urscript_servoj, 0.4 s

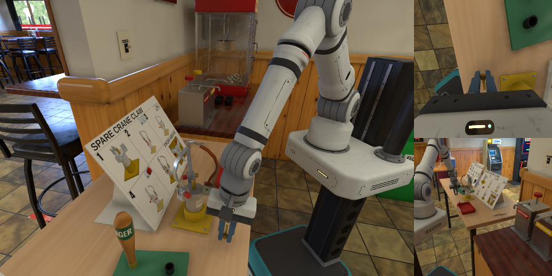R joints -23 42 104 -3 28 -32, 578 217 944, 12 3 -99, 84 -54 9, 12. Torso joints 605. Base. Camera 751 558 1423, -29 -84 -46, -95 32 1
servoj([-0.4043, 0.7275, 1.8126, -0.0450, 0.4811, -0.5607])
rq_move(228)
set_torso([0.605])
set_base([0.000, 0.000, 0.0000])

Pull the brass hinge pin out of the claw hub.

servoj([-0.3847, 0.7796, 1.7940, 0.1173, 0.4844, -0.7193])
rq_move(255)
set_base([0.000, 0.000, -0.0005])
